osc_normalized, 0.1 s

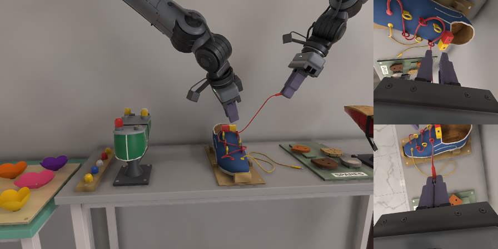R 416 -168 218, 0 52 -86, 100 0 0, 6. L 393 3 161, 46 -34 -82, 89 20 41, 17. Base. Camera -310 172 311, 97 -5 -24, -6 -100 -2

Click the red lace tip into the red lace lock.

[0.008, 0.057, -0.019, 0.062, 0.005, 0.000, 1.00, 0.027, 0.005, 0.039, -0.137, 0.056, -0.063, 0.63, 0.000, 0.000, 0.000]
